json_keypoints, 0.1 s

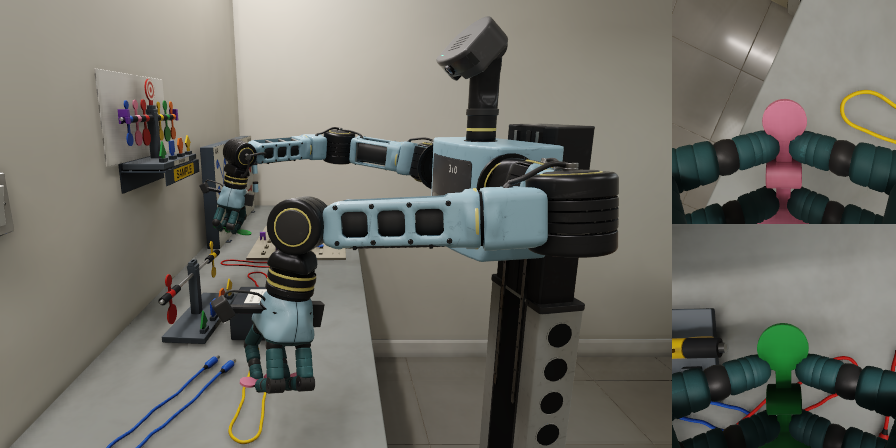R 609 -298 146, 20 -6 -98, -27 -96 1, 12, tips 19 -14 108, 19 14 109, -19 10 109, -19 -10 109. L 523 405 120, 20 6 -98, 26 -96 0, 4, tips 19 10 108, 19 -10 108, -19 -10 108, -19 10 108. Base. Camera 531 933 470, -17 -96 -24, -98 17 0
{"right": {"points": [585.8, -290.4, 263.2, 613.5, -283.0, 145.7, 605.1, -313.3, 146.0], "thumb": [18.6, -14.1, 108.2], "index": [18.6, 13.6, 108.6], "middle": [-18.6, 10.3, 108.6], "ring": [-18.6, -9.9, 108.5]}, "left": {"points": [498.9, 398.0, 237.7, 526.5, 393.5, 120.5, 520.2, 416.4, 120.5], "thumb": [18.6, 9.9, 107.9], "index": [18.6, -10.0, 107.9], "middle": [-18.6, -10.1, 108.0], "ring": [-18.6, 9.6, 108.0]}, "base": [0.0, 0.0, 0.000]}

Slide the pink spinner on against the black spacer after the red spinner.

{"right": {"points": [585.8, -287.6, 264.3, 611.9, -285.9, 146.8, 606.6, -305.2, 147.0], "thumb": [18.6, -11.5, 106.8], "index": [18.6, 9.3, 106.1], "middle": [-18.6, 4.4, 104.6], "ring": [-18.6, -4.2, 104.6]}, "left": {"points": [498.7, 400.6, 236.8, 525.7, 397.7, 119.5, 520.5, 417.0, 119.6], "thumb": [18.6, 7.5, 106.7], "index": [18.6, -5.7, 105.2], "middle": [-18.6, -4.9, 104.3], "ring": [-18.6, 5.0, 104.6]}, "base": [0.0, 0.2, 0.000]}
